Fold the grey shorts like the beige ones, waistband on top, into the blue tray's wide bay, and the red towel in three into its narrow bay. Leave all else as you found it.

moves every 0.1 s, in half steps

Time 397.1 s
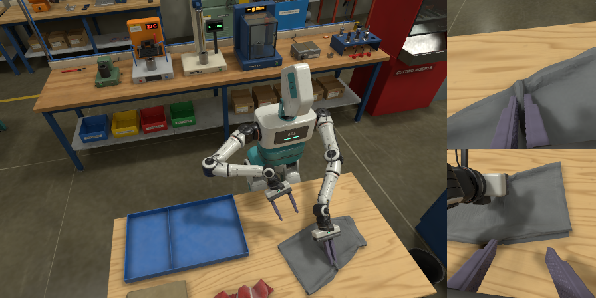C544 R574813442540579453409526467080e474763486 L623840390520570432404500472010e638770502

L501508502502500501495
hold
hold
L502506501
hold
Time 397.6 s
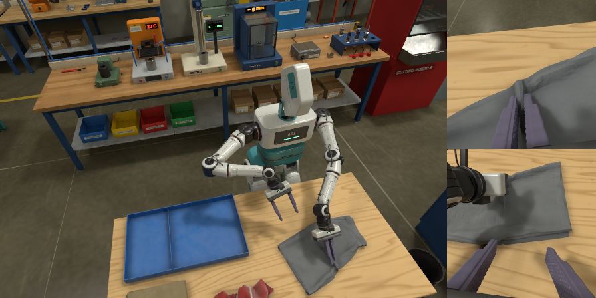C544 R574813441540579453409526467080e474763486 L623840390520571432404500472010e638769502

L502508501
hold
hold
R508506500499500502500 L502506501500504508500
R516512500497502503500 L502504501497506518500
R525516499496502505500 L502502501496508522500
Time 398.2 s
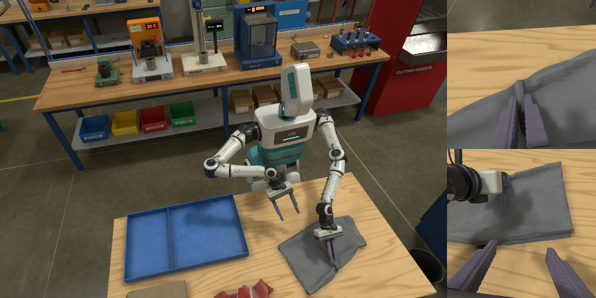C544 R577814442538579452408524468080e476764485 L623840390512571430404492474010e643768502

R527514499496502505500 L502500501494510523500
R527514499496502505500 L500498500494510523500
R529516500496502505500 L500498500496510524500
R532516498496502505500 L498498499496510522500
R534516499496502505500 L500498500497510520500
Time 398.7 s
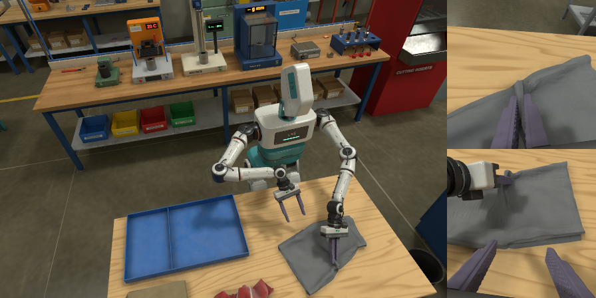C544 R585818441533579448407518469080e486766478 L623839391492568427406471484009e657767504

R536516497498502508500 L500500500499508518500
R540516497499502512500 L500500500501508519500
R545516496499502512500 L498500499502508517500
R547518494497502510500 L500498500500508516500
R550518493497502510500 L500500500500506516500
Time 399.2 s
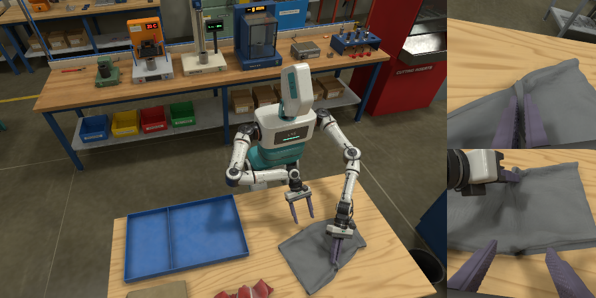C544 R596823440524581446405508470080e504767472 L623838391476565428411456490009e664772506

R552518493497502512500 L500500500502506517500
R556518493499500512500 L498500499502508517500
R554518492499500510500 L500500500500508515500
R534512497
L500500500499502502500
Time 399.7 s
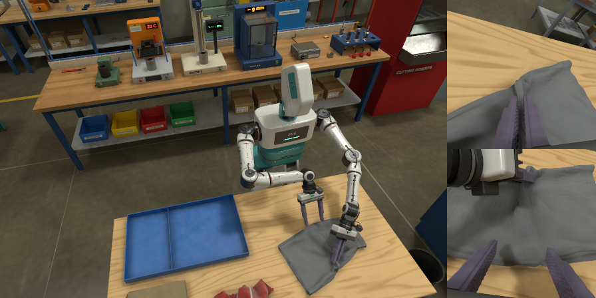C544 R609827439516582445404500471080e522767469 L623838390465562430416446494009e666778508

hold
hold
hold
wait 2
R506514487
R511528476
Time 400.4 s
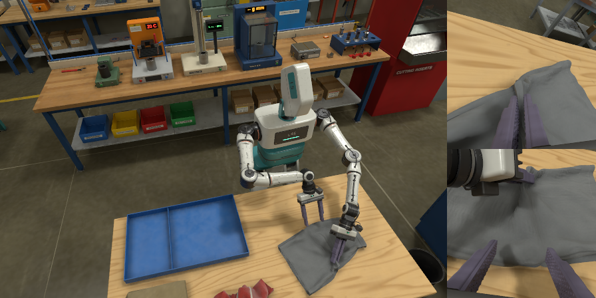C544 R609828438517582445404500471080e523768469 L623838391465562430416446494009e666779508

R514534473
R513530477498500499500
R508518486
hold
R500500500500500500500
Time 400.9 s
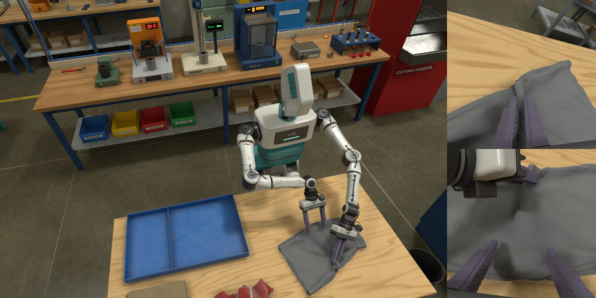C544 R611834433517582445404500471080e525771470 L623838390465562430416446494009e666779508

hold
hold
R501504498
R501510498
R501512498
R501512498
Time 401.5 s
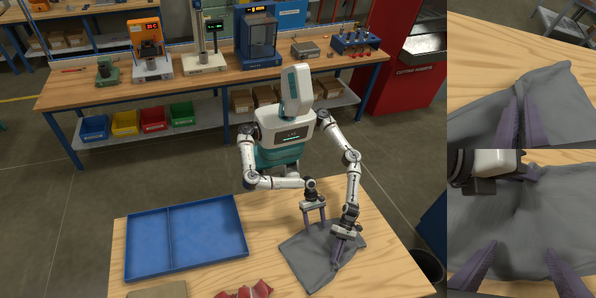C544 R611836433517582445404500471080e525772470 L623838390465562430416446494009e666779508

R500512500
R498512499
R499512498
R501512498
R501512498
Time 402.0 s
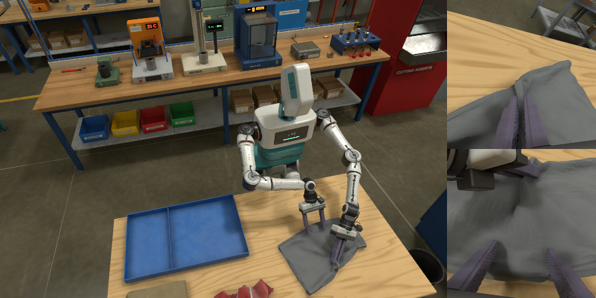C544 R611839432517582445404500471080e526773470 L623838390465562430416446494009e666779508

R501512498
R500512500
R500512500
R500514500
R500500500
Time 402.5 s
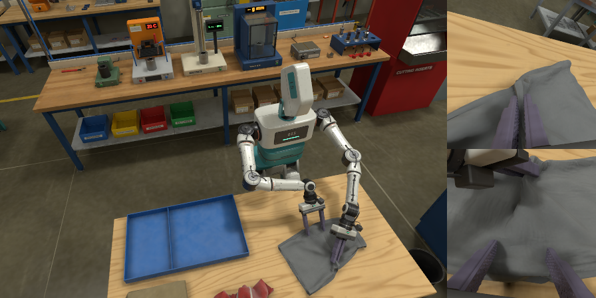C544 R611840432517581444404500471080e526774470 L623838391465562430416446494009e666779508

hold
R500502500
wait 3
L500500500
hold
R500504500
R500506500
hold
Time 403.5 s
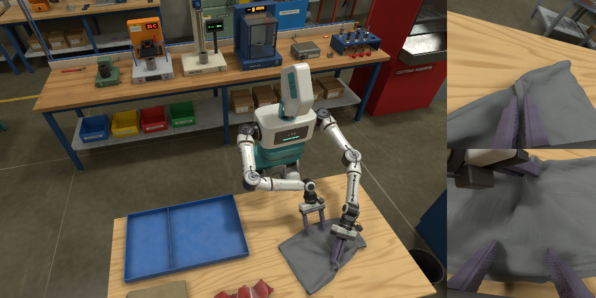C544 R611840432517582445404500471080e526774470 L623838391465562430416446494009e666779508

R499506502500500500493
R499508502
R499508502502500501493
hold
R500508500
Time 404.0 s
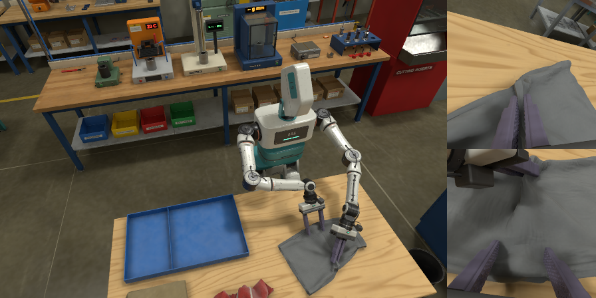C544 R611840432517581444404500471074e526774470 L623838391465562430416446494009e666779508

hold
R499508502502500501495
hold
hold
hold
R500508500502500501494
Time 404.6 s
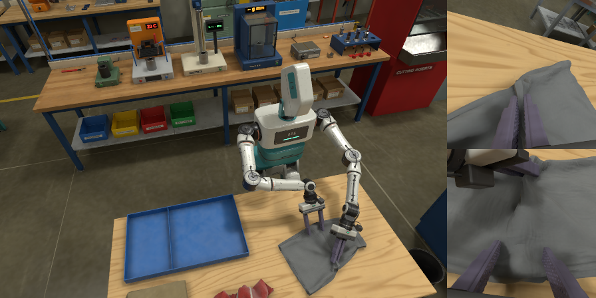C544 R611840432517581444404500471064e526774470 L623838391465562430416446494009e666779508

hold
hold
hold
R498510501500500500495
hold
R498508501
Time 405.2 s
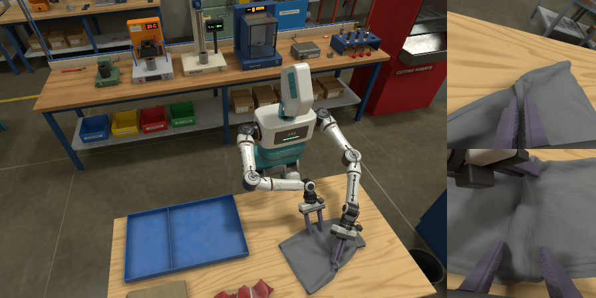C544 R611840432517581444404500471059e526774470 L623838391465562430416446494009e666779508

hold
R500510500504500501495
hold
R499508502
hold
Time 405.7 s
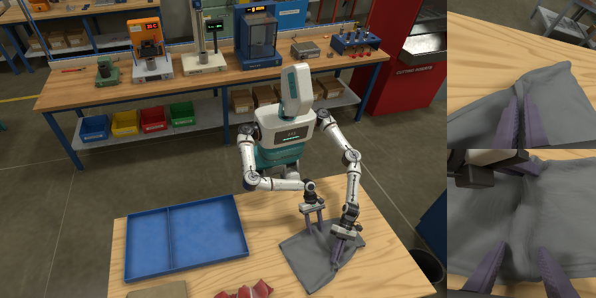C544 R611840432517582445404500471054e526774470 L623838391465562430416446494009e666779508

R498508499500500500494
hold
hold
hold
R499508502502500501495
hold
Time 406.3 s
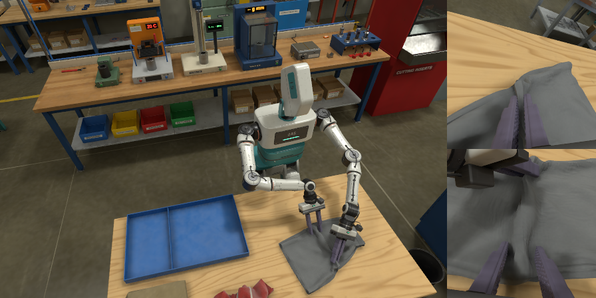C544 R611840432517581444404500471044e526774470 L623838391465562430416446494009e666779508

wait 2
R499506502502500501494
hold
R500508500
hold
R498508501502500501495
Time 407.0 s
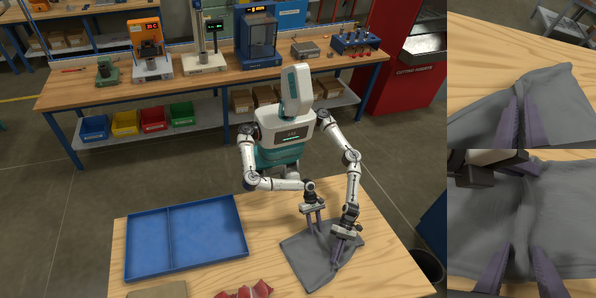C544 R611840432517581444404500471039e526774470 L623838391465562430416446494009e666779508

hold
hold
hold
R499510502502502501494
hold
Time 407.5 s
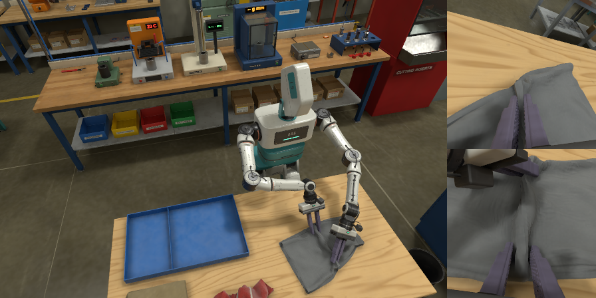C544 R611840432517581444404500472029e526774470 L623838391465562430416446494009e666779508

hold
hold
R499508502502498501494
hold
hold
R500500500500500500500
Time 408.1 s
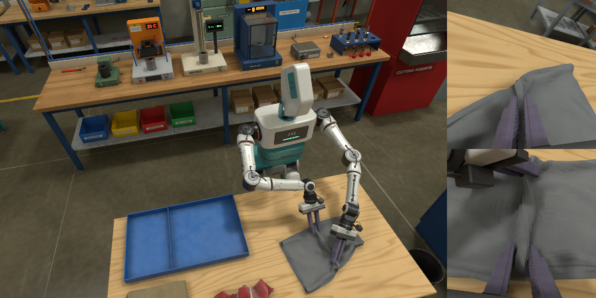C544 R611840432517581444404500471024e526774470 L623838391465562430416446494009e666779508

hold
hold
R500502500500500500503
hold
R500504500
hold
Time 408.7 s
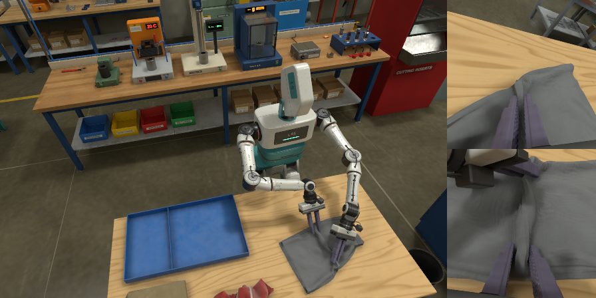C544 R611840432517581444404500471026e526774470 L623838391465562430416446494009e666779508

R500506500502500501496
hold
R500506500500500500490
R500508500500500500490
R500508500502500501490
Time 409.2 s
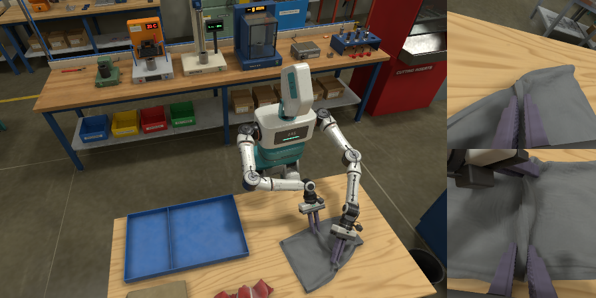C544 R611840432517581444404500471018e526774470 L623838391465562430416446494009e666779508

R500508500502500501500
R500508500502500501495
hold
R500508500500500500494
hold
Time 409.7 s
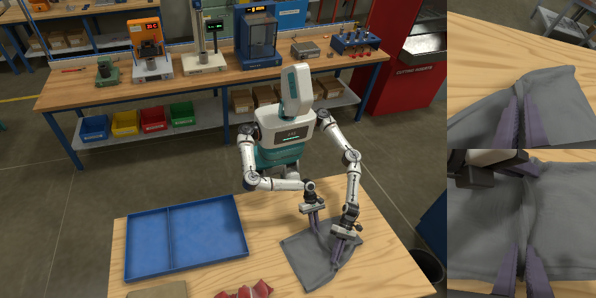C544 R612840432517581443404500471013e526774470 L623838391465562430416446494009e666779508

R498508501502500501500
hold
R500510500
R500508500502500501490
hold
R499510502502500501496
R499510502502500501495
R499508502502500501495
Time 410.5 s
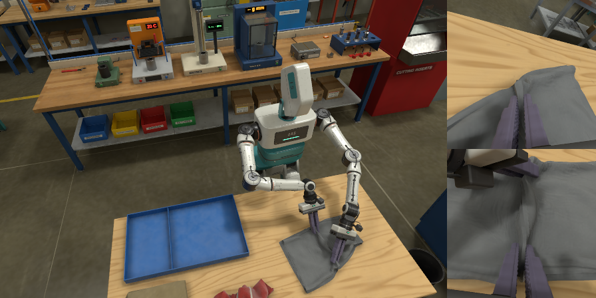C544 R611840432517581444404500471011e526774470 L623838391465562430416446494009e666779508

hold
R500510500
hold
R499508502
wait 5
R498490506503498497500 L498484506
R497474512506498493500 L497468512501502502500
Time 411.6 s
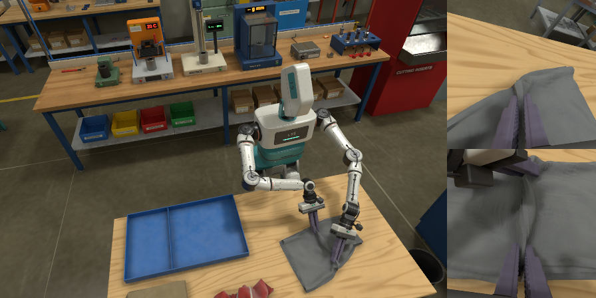C544 R611839433519581445404502471009e525774470 L623836391465562430416446494009e667777508

R496462515506496493500 L496460515
R496456515504496493500 L495460517503502503500
R496456515505498491500 L497462518
R495460517507498491500 L495462519503502503500
R497460518507496491500 L495464519503504503500
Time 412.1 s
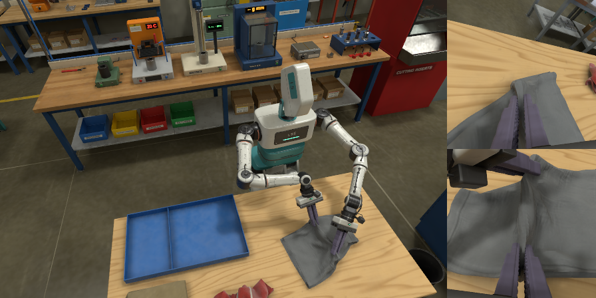C544 R610828437526582450406511468009e518769469 L622825396462563433417444494009e674770510

R495462519507496491500 L494464521505504504500
R494464523507496489500 L494464523506502502500
R494464523507496489500 L492464523506502502500e515470506
R494462523507496489500 L493466525507504504500e516470509
R495464526507496489500 L493466527507504504500e515476506
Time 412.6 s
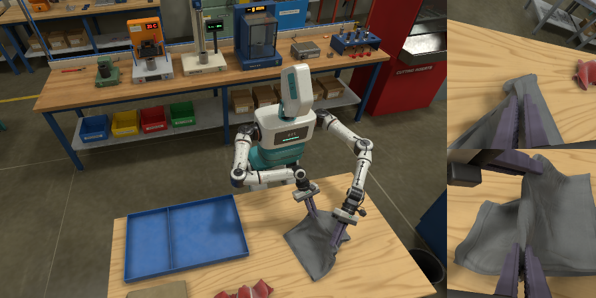C544 R608818443536582456409522466009e510766470 L620816402459566437419442493009e679763512

R495466528507496489500 L495466528508504502500
R492468529507496489500 L493468527506504502500
R492470529509496490500 L493470527505502504500
R493468527509496490500 L493470527507502504500
R492470529511496491500 L492470529510504503500
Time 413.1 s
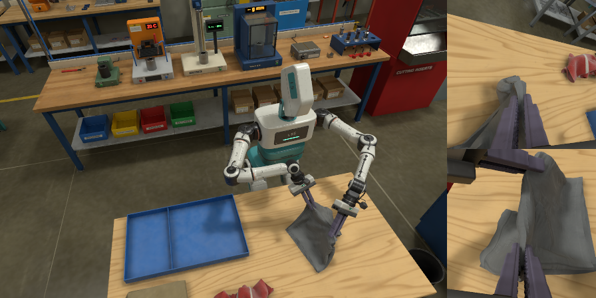C544 R606809451545581464412533465009e502764472 L618808410456569443420441491009e683758515

R493470531510496492500 L492470529508504502500
R493470531512496495500 L492472531508504502500
R493472531512496495500 L491472533510504503500
R492472531512496493500 L491472533510506503500
R491472533512496493500 L492474531510506503500
